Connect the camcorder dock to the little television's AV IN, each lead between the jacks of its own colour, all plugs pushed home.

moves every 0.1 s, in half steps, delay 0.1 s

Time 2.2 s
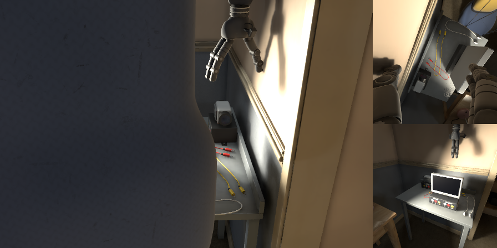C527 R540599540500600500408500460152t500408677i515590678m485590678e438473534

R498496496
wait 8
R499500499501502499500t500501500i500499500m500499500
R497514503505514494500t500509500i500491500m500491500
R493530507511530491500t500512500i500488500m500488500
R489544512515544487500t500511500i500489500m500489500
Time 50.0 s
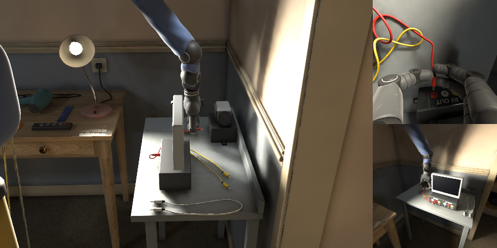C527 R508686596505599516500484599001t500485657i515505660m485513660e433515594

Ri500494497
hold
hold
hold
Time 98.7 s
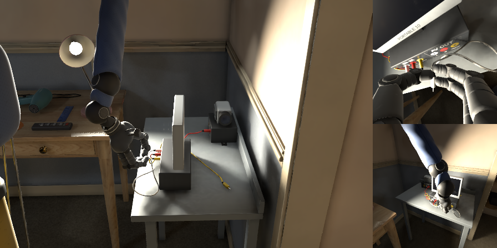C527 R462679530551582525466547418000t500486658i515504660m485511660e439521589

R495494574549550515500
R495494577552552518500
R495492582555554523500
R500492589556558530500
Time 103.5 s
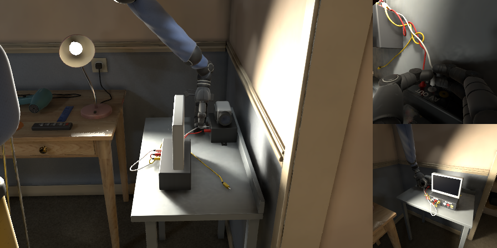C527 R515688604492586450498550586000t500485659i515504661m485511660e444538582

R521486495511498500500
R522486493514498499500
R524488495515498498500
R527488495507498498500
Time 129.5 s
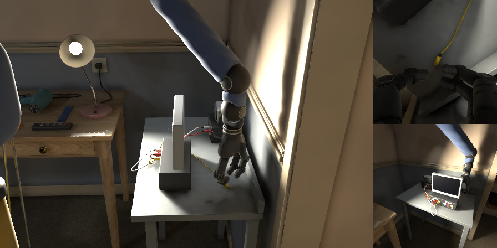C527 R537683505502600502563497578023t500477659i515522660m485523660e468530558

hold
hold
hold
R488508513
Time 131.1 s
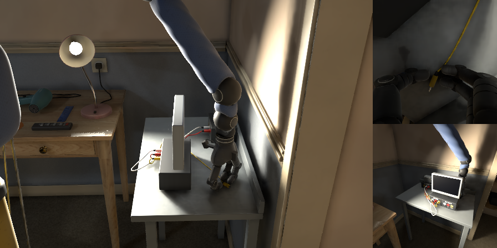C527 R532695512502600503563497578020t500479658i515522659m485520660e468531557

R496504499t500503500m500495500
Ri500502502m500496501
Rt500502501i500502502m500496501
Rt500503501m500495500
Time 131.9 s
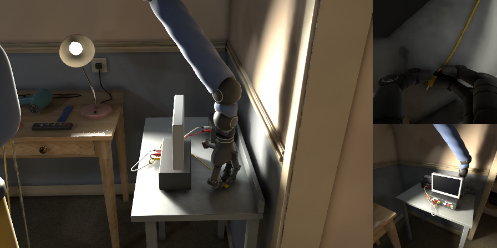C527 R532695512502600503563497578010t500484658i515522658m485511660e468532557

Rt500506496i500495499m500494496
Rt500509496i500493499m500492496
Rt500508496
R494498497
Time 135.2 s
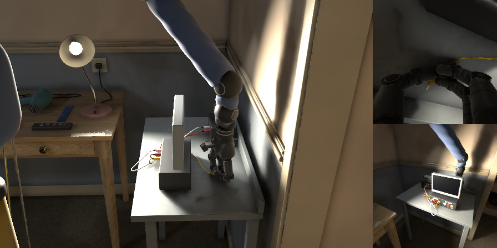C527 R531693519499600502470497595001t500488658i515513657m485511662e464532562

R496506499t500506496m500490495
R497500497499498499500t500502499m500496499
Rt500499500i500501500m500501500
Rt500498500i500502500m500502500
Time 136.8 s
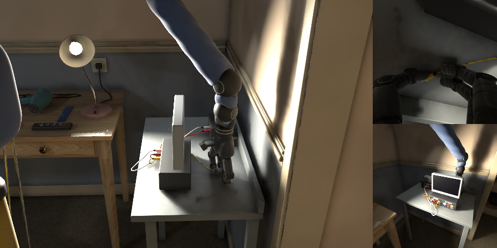C527 R531690519499600502475498597024t500476659i515522660m485522660e464530563

R518460498500542500500
R525472496501542501500
R527484497501536501500
R524492498500530500500
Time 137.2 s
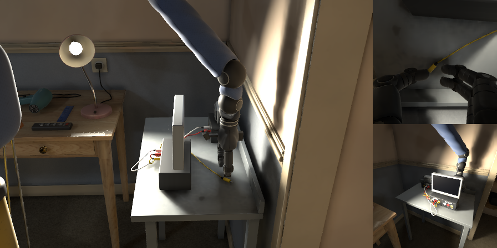C527 R535684519500600502504498600024t500476659i515522660m485522660e464528564

R518494501500522500500
R510494501501512499500
hold
hold
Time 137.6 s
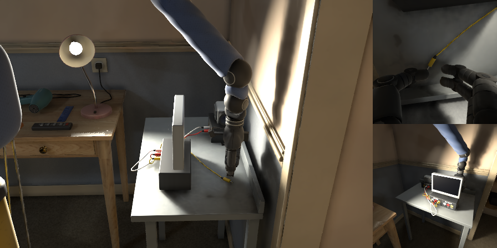C527 R539683519500600502517498599024t500476659i515522660m485522660e466528561

hold
R492504500500514500500
R485512502500526500500
R480516501500532500500
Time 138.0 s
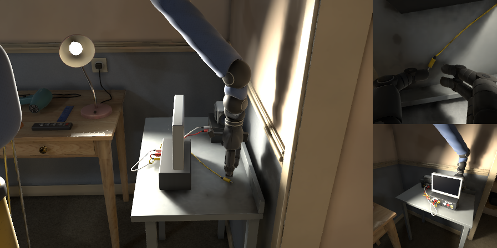C527 R538684519500600502524498597024t500476659i515522660m485522660e465528561

R480514501500532500500
R483512501499532499500
R482514502499530499500
R480514501500530500500
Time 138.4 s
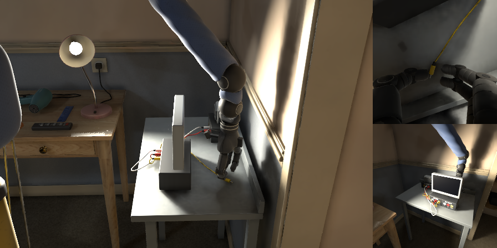C527 R535688519501600502545498589024t500476659i515522660m485522660e465528562

R483516501500530500500
R489520500500520500500
R494526500
R497524500
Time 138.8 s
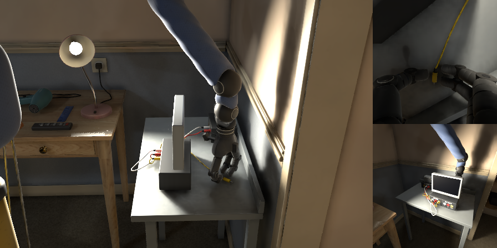C527 R533693519501600502560498580024t500476659i515522660m485522660e465529562

R497516500
R497508500
R497504500
Rt500503501i500496500m500496500
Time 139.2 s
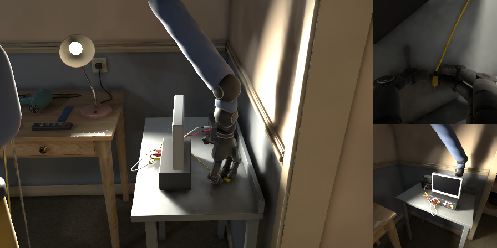C527 R533696519501600502560498580023t500477658i515522660m485522660e466531560

Rt500504501i500495500m500495500
R499504501
Rt500503501i500495500m500496500
Rt500502501i500496501m500496501
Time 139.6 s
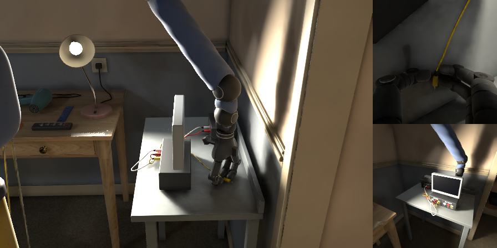C527 R533696519501600501560498580015t500480657i515518659m485518659e466531560

Rt500502501i500496501m500496501
Rt500503501i500496501m500496501
Rt500503501i500495500m500495500
Rt500503501i500495500m500495500
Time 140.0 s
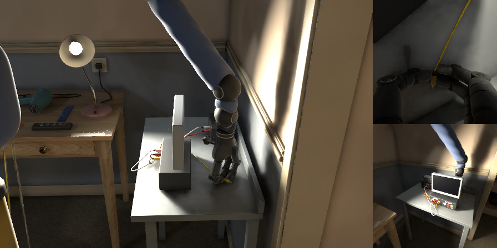C527 R533696519501600502560498580008t500483658i515513660m485514660e466531560

Rt500498501i500495500m500501500
Ri500495500m500501500
Ri500495500
Ri500495500
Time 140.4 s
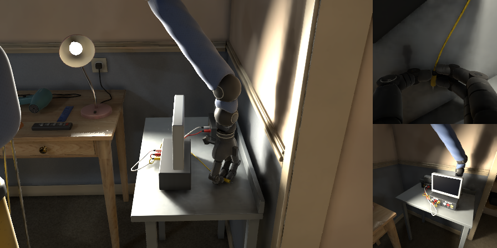C527 R533696519501600502560498580006t500482658i515510660m485513660e466531560

Ri500495500
Ri500495500
hold
Rt500502500i500499500m500499500
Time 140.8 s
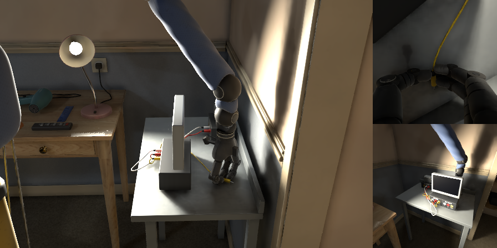C527 R533696519501600502560498580005t500482658i515506660m485513660e466531560

Rt500506498i500496498m500495498
Rt500510496i500494496m500492497
Rt500510496i500493496m500492496
Rt500509496i500493496m500492496
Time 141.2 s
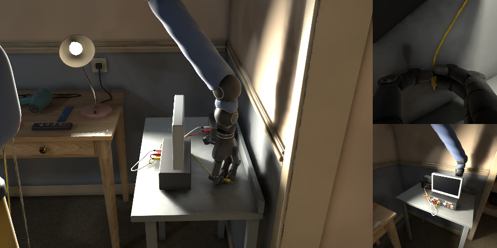C527 R533696519501600502560498580002t500485657i515506659m485513659e466531560

R496496499
R496486499
R496476499i500493496m500491496
R496468499t500506498i500495498m500493498
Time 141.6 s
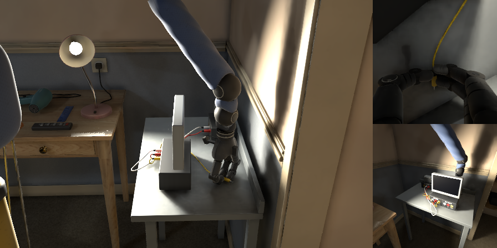C527 R533694519501600502560498580001t500485657i515505659m485513660e466531560

R496462499e497484506
R497462500m500493497e499486504
R499474499i500494497m500492496e499490501
R499490499
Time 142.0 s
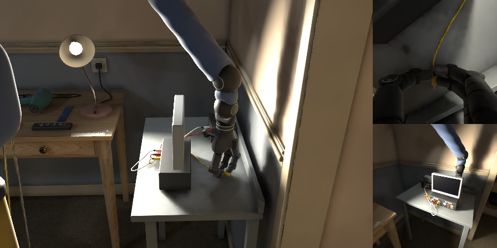C527 R533688519502600502560498580002t500485658i515506660m485513661e464527563

hold
hold
R495482517499488499500
R495468538497476494500
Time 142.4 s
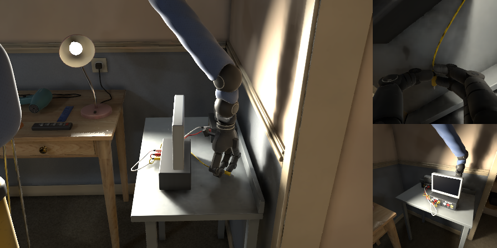C527 R533687519501600502560498580001t500485658i515505660m485513661e464527563

R491462563494466495500t500507496i500493496m500492496
R490462575491464498500t500507497i500494497
R487464591489464503500
R485468603486466506500
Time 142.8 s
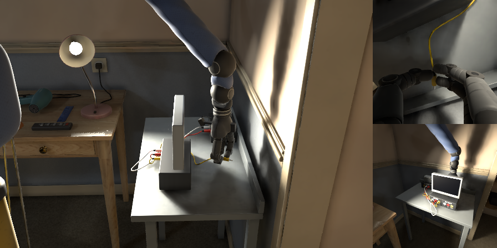C527 R532680533504600498539501592001t500485658i515505660m485513661e455524574

R476474609483472509500
R468476612482478511500i500493496
R458480605485484508500i500494496
R445482604486486503500
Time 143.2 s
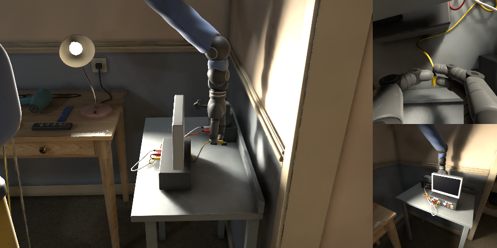C527 R527675556499599486520514597001t500485658i515505660m485513661e444521585

R436486596487488496500
R433490596488488492500e419490553
R441494603487490491500t500508496i500493496m500491496
R456498607484492491500t500507496i500494496m500492496
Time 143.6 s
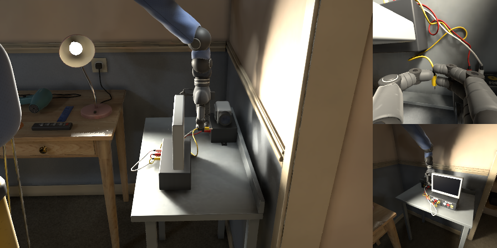C527 R514673576503597477512522597001t500485658i515505660m485513661e427518598

R471506606484492494500
R480516599483494495500
R489528583483496498500t500507497e543514477
R493534567486496501500i500493496m500491495e569516463
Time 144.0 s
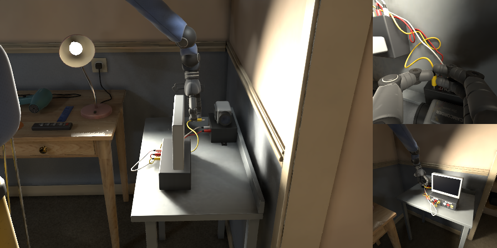C527 R509676598508594466508534594001t500485658i515505660m485513661e419517602

R495528541490498502500e565520462
R497516519494498500500t500509496m500490495e544522473
R498508509t500508496m500491495e536518479
R502504510499498499500m500492496e543516471
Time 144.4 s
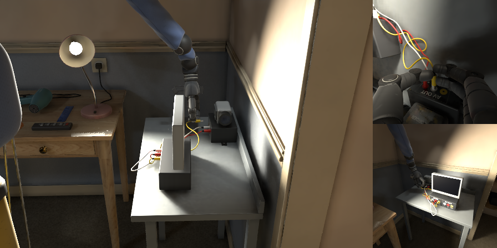C527 R508682607507591459506541591001t500486658i515505660m485513661e428519597

R503506511499498499500t500506497i500494497e552520464
R499506504497500500500t500504498i500496498m500494497e556526459
R494502500497500500500t500503499i500497498m500495498e548528463
R496498499e540530469
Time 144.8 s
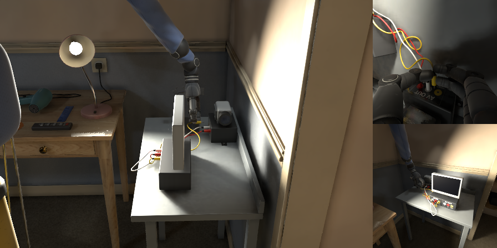C527 R509686610507590457506543590001t500485658i515505661m485513661e435522592

R496494496499500499500t500504498m500495497
R493492490497500500500i500496497m500494497
R495490490t500505497i500495497
R497492492
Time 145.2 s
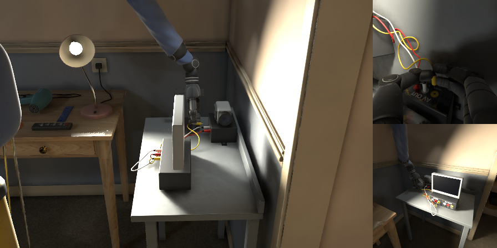C527 R509687611506589455506544589001t500485659i515505661m485512661e442527587

R495494493
R493494490497500500500
hold
R491490489500500500500
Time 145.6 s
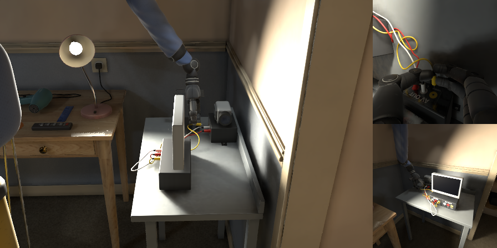C527 R509689612506589455506545589001t500485659i515505660m485512661e444532584

hold
hold
R497488489
hold
hold
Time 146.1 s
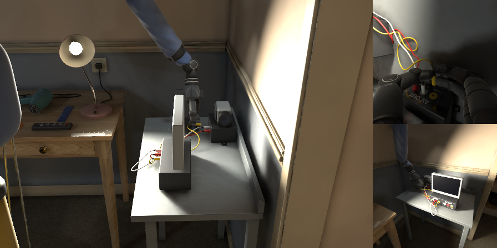C527 R508689611506589454506545589001t500485659i515505660m485512661e444532584

R502488489501498496500
R509486487501498493500
R512486487501498493500
R512486487501500493500e499510499
R514486488
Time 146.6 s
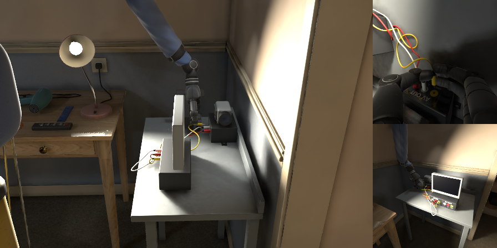C527 R510688611510588454506545589001t500485659i515505660m485512661e444531584

R511488491
R509490490
R508490491
R507490490e501518493
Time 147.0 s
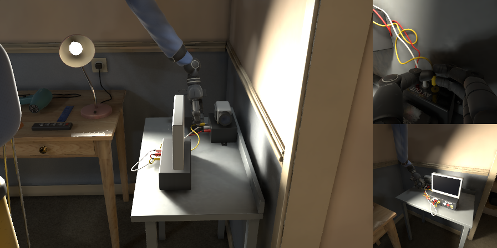C527 R513688611511588455507545589001t500485659i515505660m485512661e444532584

R505490488
Rt500506497m500493496
Rt500507497i500495497
Rt500505498i500496498m500494497
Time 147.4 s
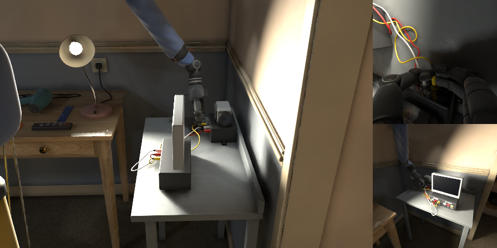C527 R514688611511588454507545589001t500485659i515505660m485512661e443533584

Rt500505497
R501490490t500505497
R505490491
R511490491
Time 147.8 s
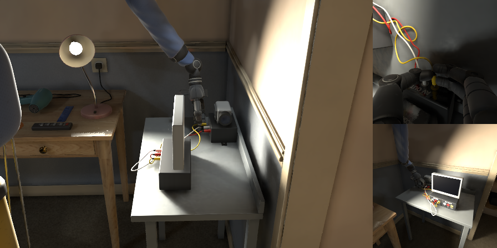C527 R515688611511588455507545589001t500485659i515505661m485513662e443533584

R515490489499498499500t500506497i500495497m500493496
R512492487496498499500t500507496i500494497m500492496
R507492490496498499500t500508495i500493496m500491495
R509492487494500497500t500509495m500490495
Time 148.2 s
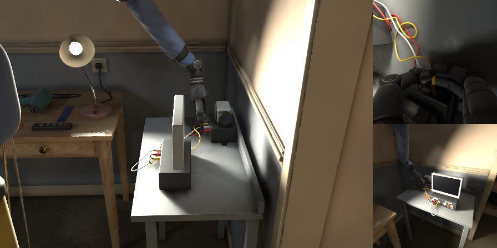C527 R516688611512588453506546588001t500485659i515505661m485513662e444537583

R511492485493500499500t500510494i500492495m500490494
Rt500511494i500491495m500489494
R507492487
R508490486503498500500
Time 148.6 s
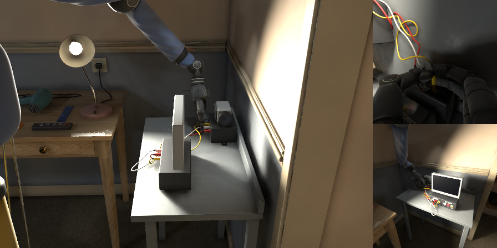C527 R517688611512586450506549587001t500485659i515504660m485513662e442546583

R507488487506498500500m500489494e508480497
R508488488507498498500e508474500
R509488490507498498500e506478500
R508488491508498500500
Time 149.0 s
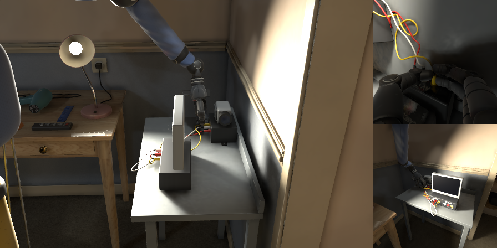C527 R518688611513587452505547588000t500485659i515504661m485512662e443539583

R511488491510498501500
R510490493510498501500
R510490493511498500500
R510490493511498500500
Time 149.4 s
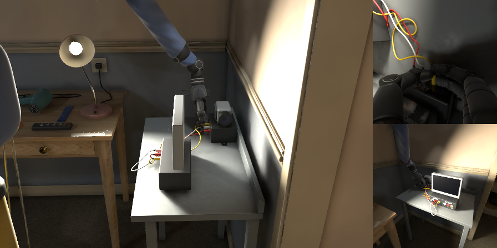C527 R518688611513589457504543590000t500485659i515504661m485512662e443531585

R514490494506498500500
R518490495499498499500
R517490494493500499500
R509490490490500499500
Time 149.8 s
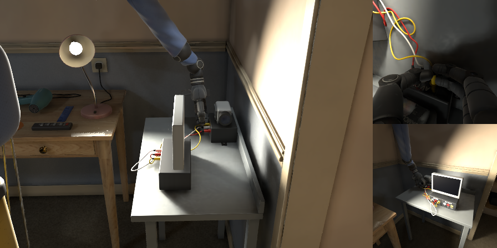C527 R518688611514591460503540592000t500485659i515504661m485511662e442528586

R508490488
hold
hold
R505490488
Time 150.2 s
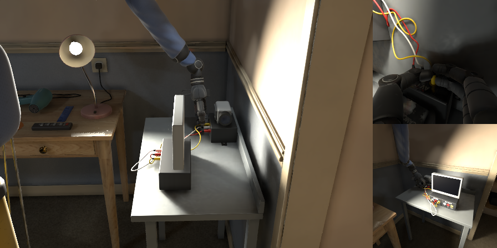C527 R518688611514589456503544590000t500485659i515504661m485511661e444533584

R501490487
R498490487
R498490487
hold
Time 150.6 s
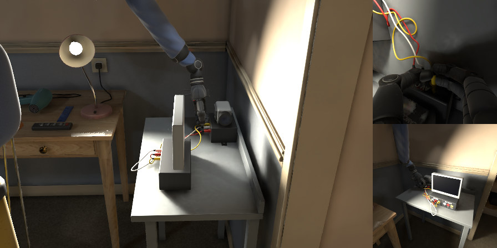C527 R518688611514589456503544590000t500485659i515504661m485512662e443532584

Rt500512493m500489494
Rt500507495i500497496m500494495
R500490489t500498498i500509499m500503498
Rt500492499i500517499m500509498
Rt500491501i500517500m500510499
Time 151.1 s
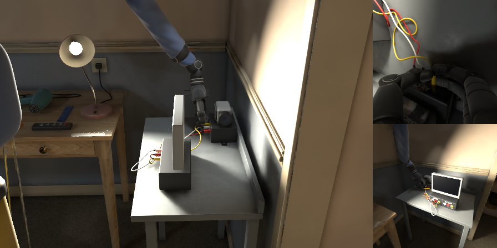C527 R518688611514589456503544590002t500485658i515507660m485513661e443532585

R500490492t500492501
Rt500497500i500505500
Ri500501500m500501500
hold
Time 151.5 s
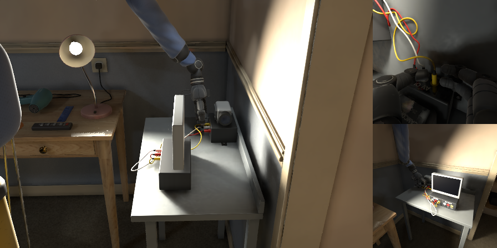C527 R518688611514589456503544590024t500476658i515523660m485522660e443532584

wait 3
R498490490500500500500
R493480496e496508502
R486462506e486482512
R484454512506498497500
R482464499511498494500
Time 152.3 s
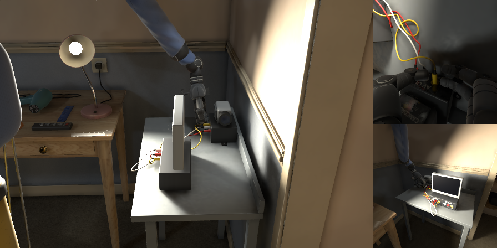C527 R517687611514588455503545589024t500476658i515523660m485522660e441528587

R480476490517496494500
R480480487520496494500
R481482488520498494500
R477478484526496489500
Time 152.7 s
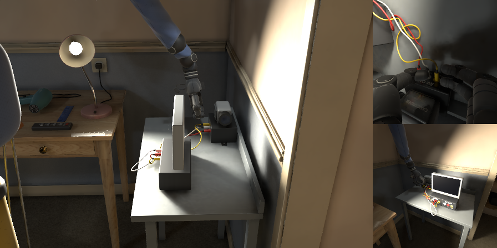C527 R513680611519592465503535594024t500476658i515522660m485522660e433513593

R465474476537494483500
R455466469543492480500t500497500i500503500m500503500
R450462465546492480500
R450460465546492480500m500503500e476452505
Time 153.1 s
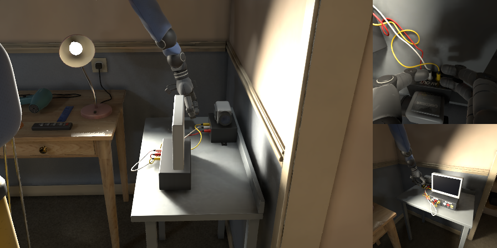C527 R507675608531594489502511599024t500476658i515523660m485523660e424497598

R448460465544492478500t500496500i500504500m500504500e486464501
R445460466540492480500t500497500i500503500m500503500
R448462468535492483500t500495500i500505500m500505500
R454464474528494485500t500498501i500502500m500502500
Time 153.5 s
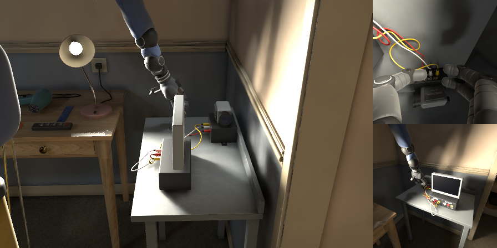C527 R496667602545587520496480598033t500471658i515527660m485527660e418487599

R462470479521496489500t500494501i500506500m500506500
R471476484515498492500
R484486491510498495500t500496500
hold
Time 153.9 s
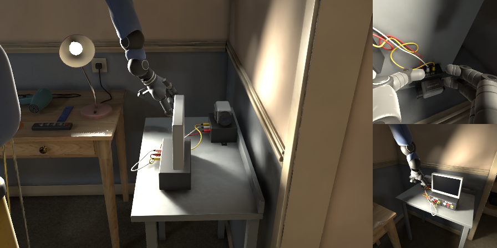C527 R487660598551579535490465593044t500466659i515532660m485532660e417484599

hold
hold
hold
R501498496
R504498496
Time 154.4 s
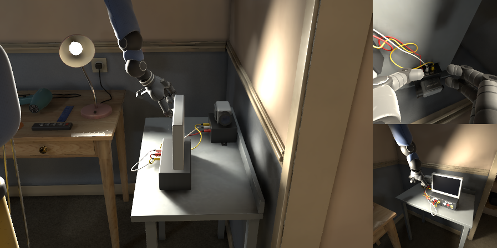C527 R487660598551578536490464593047t500465659i515534660m485534660e417485599

hold
hold
R500498497
hold
Rt500497505i500507510m500507510
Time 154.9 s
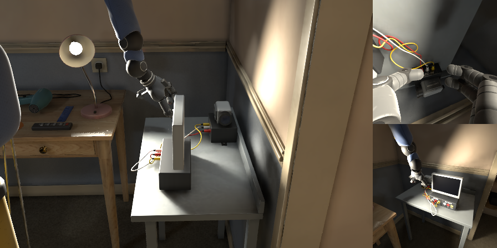C527 R487660598551578536490464593047t500465659i515534660m485534660e417485599

Rt500490514i500514517m500514517
Rt500485517
Ri500508508m500507508
Rt500494505m500503503
